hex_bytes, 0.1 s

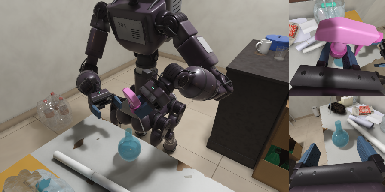R -148 505 671, 64 19 -75, -76 -2 -65, 94. L -22 396 520, -74 53 -40, -45 4 89, 33. Camera 663, 0 55 84, 100 0 0

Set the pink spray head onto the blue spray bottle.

7948058937FB82780D00082A8AC80D7EE8C17D1BF8
